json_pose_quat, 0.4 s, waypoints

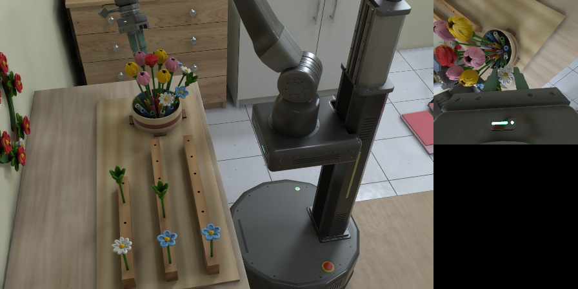R 524 -227 185, -13 48 -87, 54 -70 -47, 34. Base. Camera 505 1096 1030, -12 -71 -69, -98 17 0
{"arm": {"position": [0.524, -0.227, 0.185], "rotation": [0.259, -0.921, -0.290, -0.013], "gripper": 0.034}, "base": [0.000, 0.000, 0.000]}

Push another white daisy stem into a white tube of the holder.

{"arm": {"position": [0.520, -0.213, 0.161], "rotation": [0.260, -0.921, -0.290, -0.012], "gripper": 0.032}}
